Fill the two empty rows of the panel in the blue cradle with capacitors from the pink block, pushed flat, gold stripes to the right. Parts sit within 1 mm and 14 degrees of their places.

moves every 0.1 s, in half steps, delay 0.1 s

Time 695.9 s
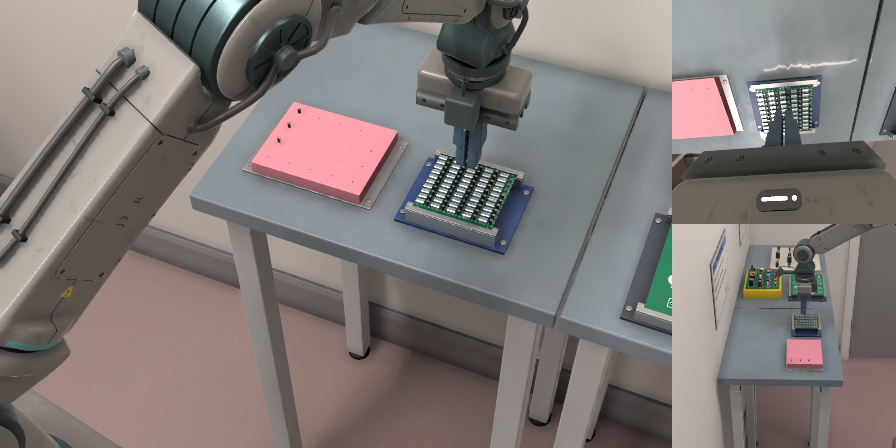C549 R529697441500600500591500457003e477598381

R548514486
R526520495
R509522496
R502518499
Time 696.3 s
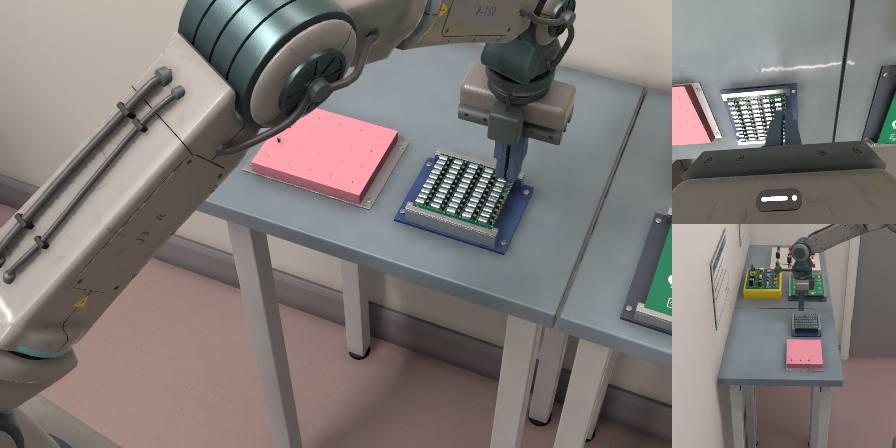C549 R538700438501600500591500458003e483604380

R498514501
R500508500
hold
hold
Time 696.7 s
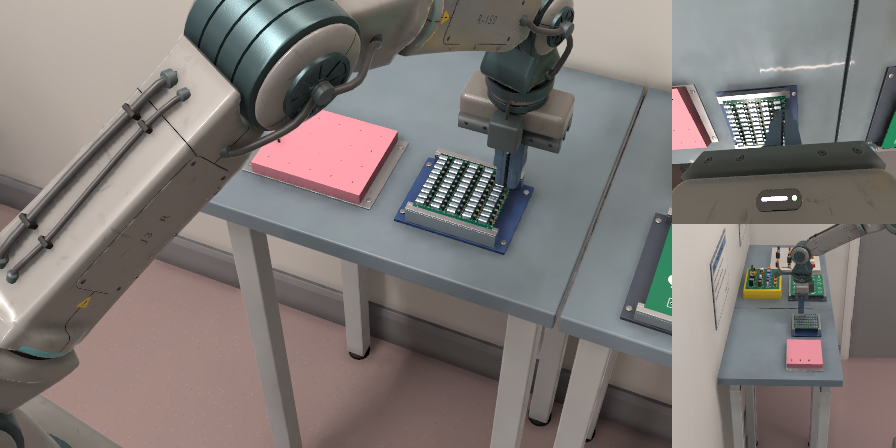C549 R538702438501600500591499457003e483605381

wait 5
R500504500
R500508500
R500512500
R500510500
